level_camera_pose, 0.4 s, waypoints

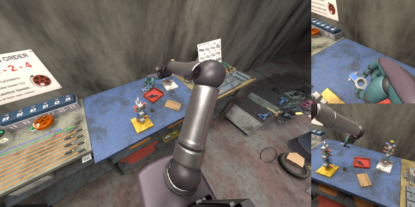R -61 532 622, -36 87 -34, -70 0 72, 12, tips 15 28 124, 16 65 125, 6 45 63, -10 42 56, -22 42 51. Base. Head -19 48. Camera 1639, 0 75 66, 100 0 0
R485633406464587466430500572012t500500500i500500500m500500500r500500500l500500500 B500500500 E500500

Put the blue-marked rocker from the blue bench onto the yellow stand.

R485614397467587463425500567000t502522493i503479492r500501499l500500499
